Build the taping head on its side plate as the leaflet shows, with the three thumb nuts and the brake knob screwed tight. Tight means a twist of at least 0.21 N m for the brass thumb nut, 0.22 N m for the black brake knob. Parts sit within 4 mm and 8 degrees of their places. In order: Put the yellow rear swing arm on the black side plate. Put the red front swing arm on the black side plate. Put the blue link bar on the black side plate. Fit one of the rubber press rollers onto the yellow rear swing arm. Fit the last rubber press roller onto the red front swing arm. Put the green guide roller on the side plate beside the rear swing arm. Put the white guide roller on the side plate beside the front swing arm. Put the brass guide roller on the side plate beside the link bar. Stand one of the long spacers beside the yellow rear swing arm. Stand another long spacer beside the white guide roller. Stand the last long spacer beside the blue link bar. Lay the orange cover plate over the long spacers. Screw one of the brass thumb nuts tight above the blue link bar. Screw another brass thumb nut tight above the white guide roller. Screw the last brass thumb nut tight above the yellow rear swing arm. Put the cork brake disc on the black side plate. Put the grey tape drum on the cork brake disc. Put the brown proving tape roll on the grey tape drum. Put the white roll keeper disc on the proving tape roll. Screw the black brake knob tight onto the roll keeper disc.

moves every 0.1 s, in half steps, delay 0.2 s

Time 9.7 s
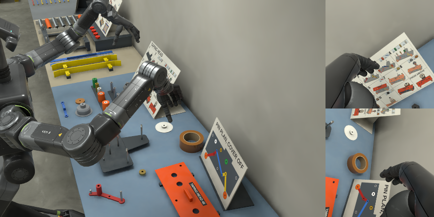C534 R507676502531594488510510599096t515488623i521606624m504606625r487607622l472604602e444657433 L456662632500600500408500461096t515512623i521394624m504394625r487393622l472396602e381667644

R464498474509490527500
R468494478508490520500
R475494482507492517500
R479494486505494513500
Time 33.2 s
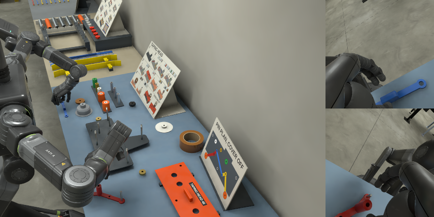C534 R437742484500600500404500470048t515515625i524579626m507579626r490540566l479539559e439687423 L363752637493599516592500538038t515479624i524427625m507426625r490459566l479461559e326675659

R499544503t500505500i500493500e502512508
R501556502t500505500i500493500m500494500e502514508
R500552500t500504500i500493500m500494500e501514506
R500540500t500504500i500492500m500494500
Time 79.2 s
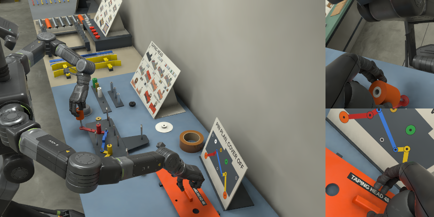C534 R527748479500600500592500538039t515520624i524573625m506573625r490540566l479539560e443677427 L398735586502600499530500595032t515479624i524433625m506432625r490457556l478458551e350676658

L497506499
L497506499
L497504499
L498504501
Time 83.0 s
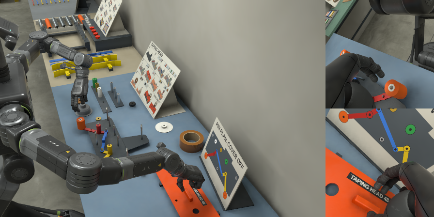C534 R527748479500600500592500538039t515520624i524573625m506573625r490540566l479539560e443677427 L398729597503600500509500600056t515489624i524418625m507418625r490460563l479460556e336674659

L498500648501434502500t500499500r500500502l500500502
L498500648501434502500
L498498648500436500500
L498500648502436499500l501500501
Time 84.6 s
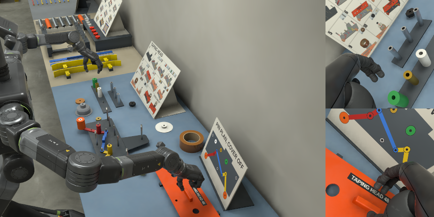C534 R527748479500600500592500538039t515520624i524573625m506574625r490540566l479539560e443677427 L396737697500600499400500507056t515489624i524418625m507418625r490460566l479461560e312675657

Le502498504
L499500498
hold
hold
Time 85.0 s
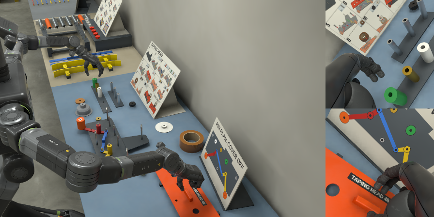C534 R527748479500600500592500538039t515520624i524573625m506573625r490540566l479539560e443677427 L397742698500600500400500504056t515489624i524418625m507418625r490460566l479461560e313676657

L499518498t500495500i500505500m500505500
L499538498
L497548499t500495500i500505500m500505500
L499540498t500496500i500505500m500505500
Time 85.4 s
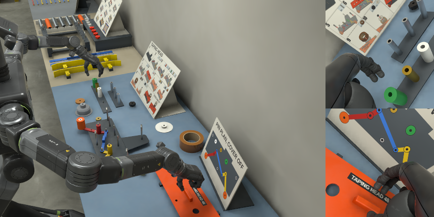C534 R527748479500600500592500538039t515520624i524573625m506573625r490540566l479539560e443677427 L397743698500600500400500504054t515488624i524419625m507419625r490460566l479461560e313676657

L499530498t500496500i500505500m500505500
L499520498t500496500i500505500m500505500
L499508498t500496500i500505500m500505500
L499502498t500496500i500505500m500505500
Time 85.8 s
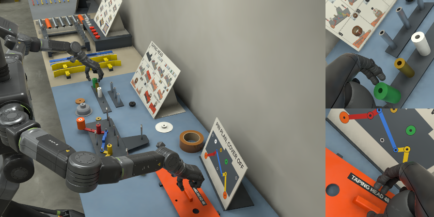C534 R527748479500600500592500538039t515520624i524573625m506573625r490540566l479539560e443677427 L397751698500600500400500504042t515482624i524425625m507425625r490460566l479461560e315677657

Lt500496500i500505500m500505500
Lt500496500i500505500m500505500
Lt500495500i500505500m500505500
Lt500495500i500505500m499500500
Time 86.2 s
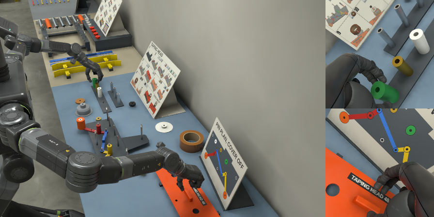C534 R527748479500600500592500538039t515520624i524573625m506573625r490540566l479539560e443677427 L397753698500600500400500504030t515477624i524432625m507432625r490460566l479461560e316678658

Lt500499500i499501500m500501500
Lt500494498i499503499m500504498r500500499l500500499
Lt501489497i499506498m500507497r500500497l500500497
Lt501488497i499506498
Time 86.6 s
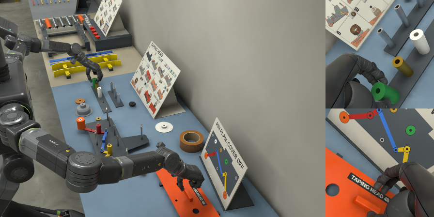C534 R527748479500600500592500538039t515520624i524573625m506573625r490540566l479539560e443677427 L397753698500600500400500504024t515474625i524436626m506434626r490460566l479461560e316678658

Li499506498m500507498r500500497l501500497
Lr500500497
Lr500500497l501500498
Lt501488497r500500497l500500498
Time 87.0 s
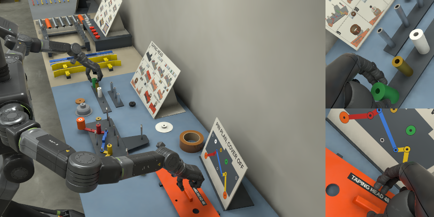C534 R527748479500600500592500538039t515520624i524573625m506573625r490540566l479539560e443677427 L397753698500600500400500504022t515473624i524437625m507436625r490460562l479460556e316678658

hold
L499496498m499506498r500499497l500500498
hold
hold
L499476498r499499499l500499499
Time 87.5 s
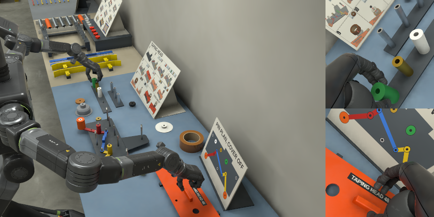C534 R527748479500600500592500538039t515520624i524573625m506573625r490540566l479539560e443677427 L397753698500600500400500504022t515473624i524437625m507436625r491460559l479460554e316678658

L499456498
L499430498
L500412496500502500500t500488497r500499499l500499499
L503390489500510500500
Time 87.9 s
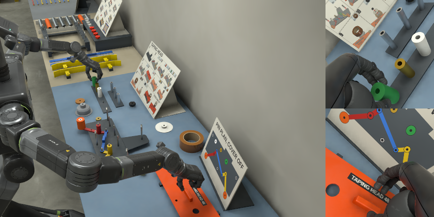C534 R527748479500600500592500538039t515520624i524573625m506573625r490540566l479539560e443677427 L397750698500600500400500504022t515473624i524437625m506436625r490459557l479459552e315677657

L508382473500518500500
L521398437500528500500r500499499
L535430398501532502500t501486496i499507498m500507497
L545462370499534503500t501484496m500508497
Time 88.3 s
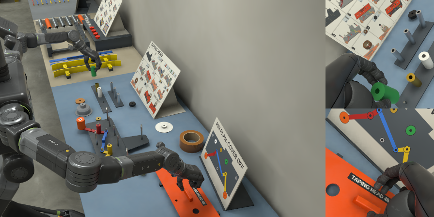C534 R527748479500600500592500538039t515520624i524573625m506573625r490540566l479539560e443677427 L397730696501600500401501510022t515473624i524437625m506436625r490458556l478458551e311675656

L549484360498536501500i499508498m500509497
L550496359498536501500
L552498358499536498500e532494510
L549498360499534498500e541492510
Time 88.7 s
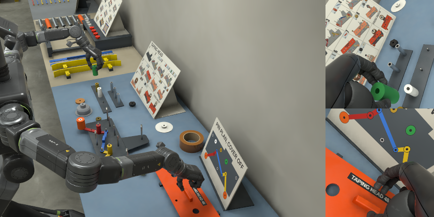C534 R527748479500600500592500538039t515520624i524573625m506573625r490540566l479539560e443677427 L405721673499600501405499532021t515473624i524437625m506436625r490457556l478458551e312674657

L549498360499534498500e556492512
L549500360498534501500e569492511
L550498357498534501500
L549498360498534501500
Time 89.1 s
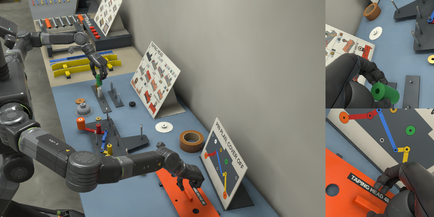C534 R527748479500600500592500538039t515520624i524573625m506573625r490540566l479539560e443677427 L416721645500600501416500554021t515473624i524437625m506436625r490457556l478458551e320673658

L549498360499534498500
L549498360499536498500e606492492
L547498361499534498500e617486482
L546498359500534500500e621490473
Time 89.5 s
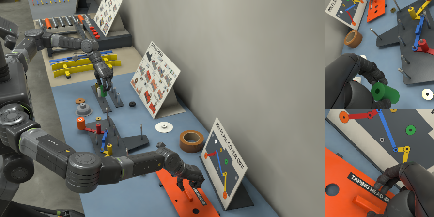C534 R527748479500600500592500538039t515520624i524573625m506574625r490540566l479539560e443677427 L426721617499600501431499573021t515473624i524437625m506436625r490457556l478458551e338671659

L547498361500534500500e625498462
Re500496500 L548494362499534498500e623498450
L546496368497534499500e618494441
L541498379497530499500
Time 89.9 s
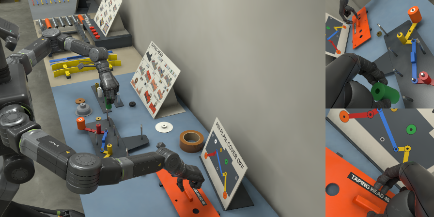C534 R527748479500600500592500538039t515520624i524573625m506574625r490540566l479539560e443678427 L436721589499600501450499587021t515473624i524437625m506436625r490457556l478458551e362670654

L536502391499526498500
L531504407499522498500
L524512424499518498500
L514526452499512498500e541512461
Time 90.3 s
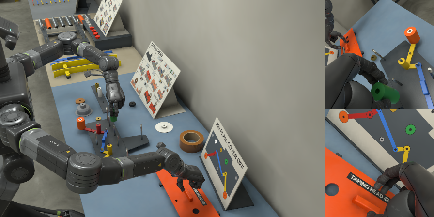C534 R527748479500600500592500538039t515520624i524573625m506573625r490540566l479539560e443677427 L445721564499600500470500595021t515473624i524437625m506436625r490457556l478458551e384669641

L506534477
L499532494
L497526499
hold
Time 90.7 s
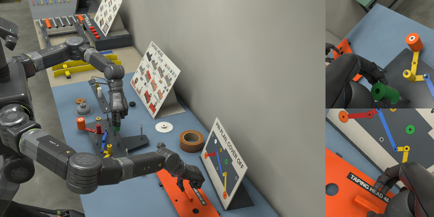C534 R527748479500600500592500538039t515520624i524573625m506573625r490540566l479539560e443677427 L449725553500600500479500598021t515473624i524437625m506436625r490457556l478458551e393672633

L498502501
hold
hold
hold
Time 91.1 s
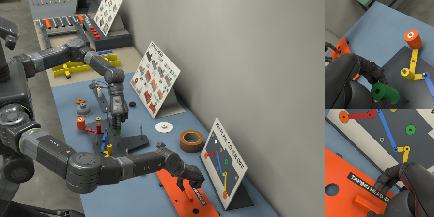C534 R527748479500600500592500538039t515520624i524573625m506573625r490540566l479539560e443677427 L449729553500600500479500598021t515473624i524437625m506436625r490457556l478458551e393674633

hold
hold
L496498505
hold
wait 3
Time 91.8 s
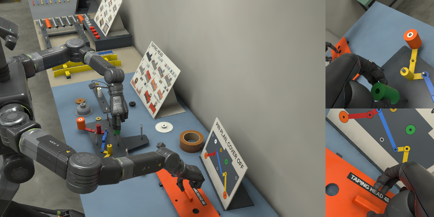C534 R527748479500600500592500538039t515520624i524573625m506574625r490540566l479539560e443677427 L449729553500600500479500598021t515473624i524437625m506436625r490457556l478458551e393674633

L497502499
L496506497502500499500
L496510497501500497500
L496510500
L496512502
L496510502
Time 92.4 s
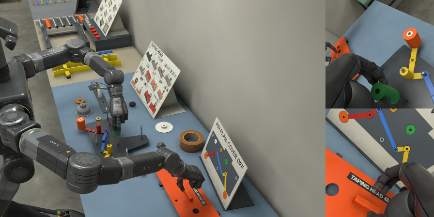C534 R527748479500600500592500538039t515520624i524573625m506573625r490540566l479539560e443677427 L449731553501600501479500598021t515473624i524437625m506436625r490457556l478458551e393674633

L498508501
L498506501
L498506501
L496504500
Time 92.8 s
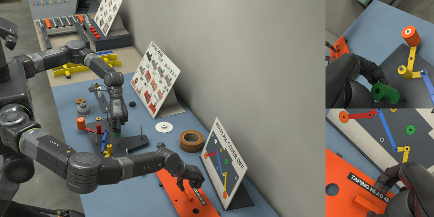C534 R527748479500600500592500538039t515520624i524573625m506573625r490540566l479539560e443677427 L449733553501600500479500598021t515473624i524437625m506436625r490457556l478458551e393676633

L496504500
L496504502
hold
hold
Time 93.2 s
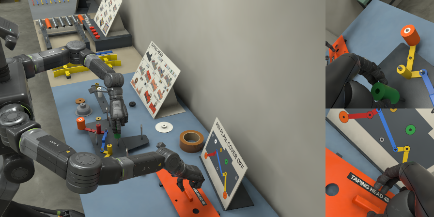C534 R527748479500600500592500538039t515520624i524573625m506574625r490540566l479539560e443677427 L448735553501600500479500598021t515473624i524437625m506436625r490457556l478458551e393677633

hold
L497514499
L497532499t502483495
L498548501
L498550501e503522494
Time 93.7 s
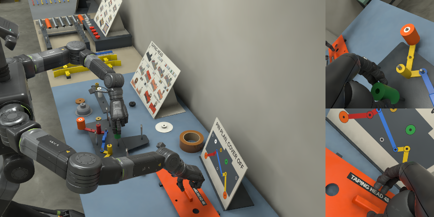C534 R527748479500600500592500538039t515520624i524573625m506573625r490540566l479539560e443677427 L449736553501600500479500598021t515473624i524437625m506436625r490457556l478458551e393678633

L496544502
L496530502
L496518502
L498512501
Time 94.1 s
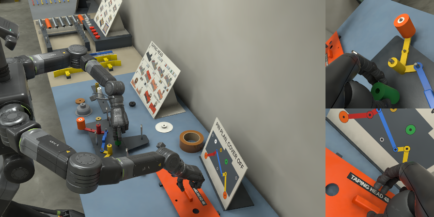C534 R527748479500600500592500538039t515520624i524573625m506574625r490540566l479539560e443677427 L449746553501600500479500598021t515473624i524437625m506436625r490457556l478458551e393682632

L498506501
hold
hold
Lt501488497i498506498m500507497
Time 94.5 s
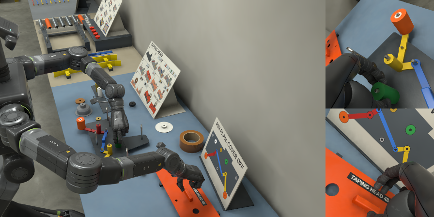C534 R527748479500600500592500538039t515520624i524573625m506574625r490540566l479539560e443677427 L449749553501600500479500598021t515473624i524437625m506436625r490457556l478458551e393684632

L496496502t500496499i499502499m500502499
Lt500501500i500499500m500499500
L498490501t500501500i501499500m500499500
L498470501t500501500i500498500m500498500
L498444501t500502500i500498500m500498500
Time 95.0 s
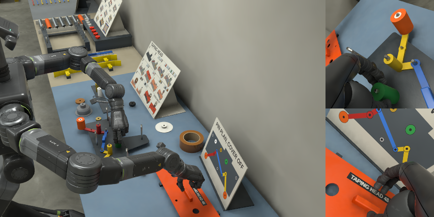C534 R527748479500600500592500538039t515520624i524573625m506573625r490540566l479539560e443677427 L448749553501600501479500598023t515474624i524437625m506435625r490457556l478458551e393684632

L496418505502498499500t500505500i500493500m500494500r500501501l500501501
L492408515500494500500t500510500i500488500m500489500r500503503l501502503e491444514
L479420554500486500500t500509500i500488500m500489500r500502506l501502505
L465446597500480500500r500501504l500501504
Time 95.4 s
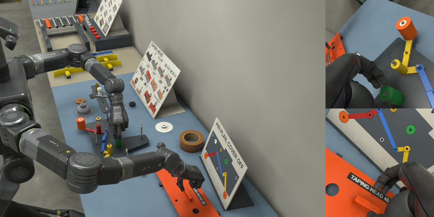C534 R527748479500600500592500538039t515520624i524573625m506573625r490540566l479539560e443677427 L449740553502600501478500598030t515477624i524433625m506432626r490458556l478459551e393680633

L454474628499476503500r500500503
L450490639499476503500r500499504l500500502e391498572
L450498641499476503500e383498565
L450498639500476500500r500500502l501500502e382500555
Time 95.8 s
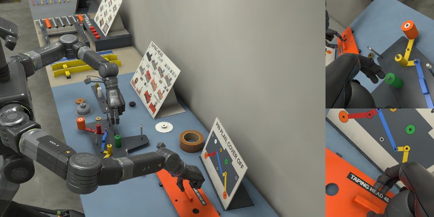C534 R527748479500600500592500538039t515520624i524573625m506573625r490540566l479539560e443677427 L443728569502600501467500594049t515485624i524421625m506421626r490460561l478461556e380673645

Re500502500 L451500636500474500500r500500502e384504542
L450496639501474502500l500500502e388504531
L451496640501476502500r500500501e394500521
L451502640501476502500l500500501e401506513
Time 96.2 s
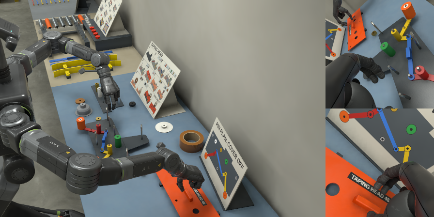C534 R527748479500600500592500538039t515520624i524573625m506573625r490540566l479539560e443678426 L434728597501600500451500587050t515486624i524421625m506421626r490460565l479461558e356673656

L452498638500476500500e409502507
L450500639500474500500i499500500
L450500639501474502500
L451498636501476502500
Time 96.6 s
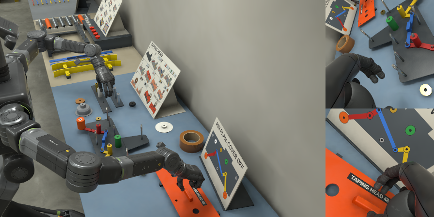C534 R527748479500600500592500538039t515520624i524573625m506573625r490540566l479539560e443677427 L424728625501600500437500577050t515486624i524421625m506421626r490459566l478461560e335673659

L454500628500478500500
L459504616500478500500
L466518599501480502500
L474534579501484502500
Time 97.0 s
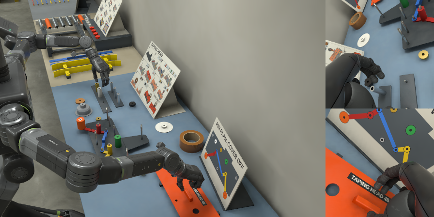C534 R527748479500600500592500538039t515520624i524573625m506573625r490540566l479539560e443677427 L416728649500600500426500567050t515486624i523421625m506421626r490459566l479461560e323675659

L480548553500488500500
L487552532502490499500
L493546513
L496534505
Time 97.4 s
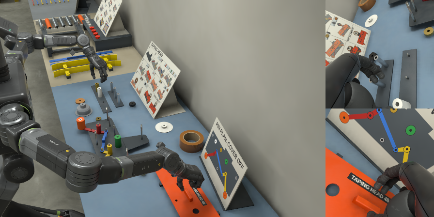C534 R527748479500600500592500538039t515520624i524573625m506573625r490540566l479539560e443677427 L409734668500600499417500556050t515486624i523421625m506421626r490459566l479461560e320676658

L500518500
hold
L499498498500498500500
hold
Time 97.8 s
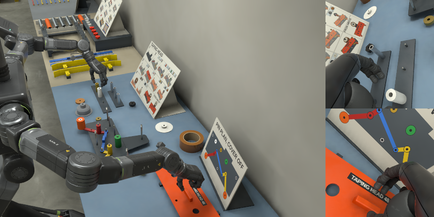C534 R527748479500600500592500538039t515520624i524573625m506573625r490540566l479539560e443677427 L408742671500600500416500554050t515486624i523421625m506421626r490459566l479461560e320677658

L499496498500500500500
L499508498t500495500i500505500m500505500e503494501
L497528499
L497542499t500495500i500505500m500505500
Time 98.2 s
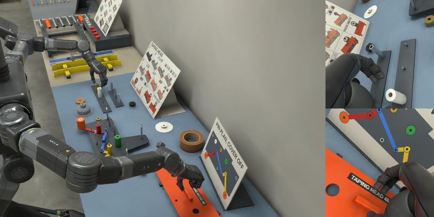C534 R527748479500600500592500538039t515520624i524573625m506573625r490540566l479539560e443677427 L408742670500600500416500554050t515486624i523421625m506421626r490459566l479461560e320677658

L497544499t500496500i500505500m500506500
L498536501t500496500i500505500m500506500
L498526501t500496500i500505500m500506500
L497516499t500496500i500505500m500506500
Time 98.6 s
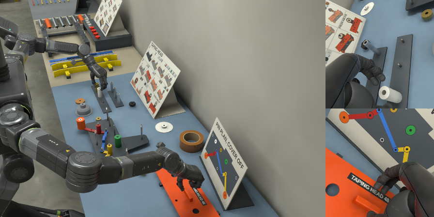C534 R527748479500600500592500538039t515520624i524573625m506573625r490540566l479539560e443677427 L408749670500600500416500554038t515480624i523427625m506427626r490459566l479461560e322678658

Lt500496500i500505500m500506500
Lt500496500i500505500m500506500
Lt500496500i500505500m500506500
Lt500495500i500505500m500506500
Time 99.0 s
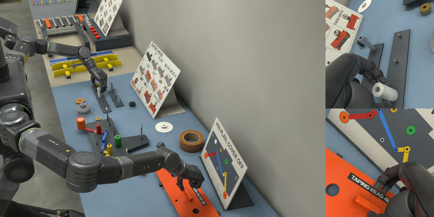C534 R527748479500600500592500538039t515520624i524573625m506573625r490540566l479539560e443677427 L408753671500600500416500554026t515476624i523434625m506435626r490459566l479461560e323679659

Lt500495500i500505500m500506500
Lt500499500i500501500m500502499
Lt500492498i500503499m500504498r500500499l500500499
Lt501486496i499506498m499507496r500500497l501500497
